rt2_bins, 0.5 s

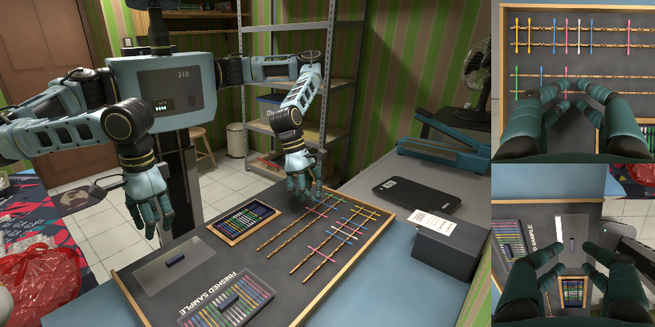R 490 -191 145, 0 0 -100, -98 -21 0, 26, tips 19 -21 131, 19 21 131, -19 21 131, -19 -21 131. L 514 220 78, 39 9 -92, 22 -98 0, 9, tips 19 12 131, 19 -12 131, -19 -12 131, -19 12 131. Base. Camera 986 -249 492, -78 45 -43, 51 86 -4

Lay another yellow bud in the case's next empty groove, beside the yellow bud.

0 128 128 128 128 128 128 195 128 128 128 128 128 128 128 128 128 128 128 128 172 191 119 131 114 128 236 128 128 128 128 128 128 128 128 128 128 128 128 128 128 128
